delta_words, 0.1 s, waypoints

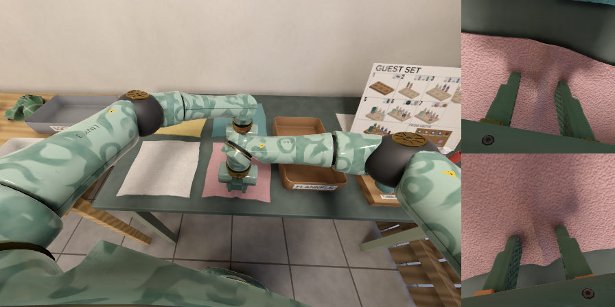R 21 519 257, 0 100 0, 99 0 -11, 38. L 41 519 434, 0 100 1, 100 0 -10, 38. Base. Head 14 52. Camera 1355, 0 78 62, 100 0 0

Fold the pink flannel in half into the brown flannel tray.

R down 3 tipaway 0 close 19 L down 2 tipaway 0 close 18 B500500500 E501500
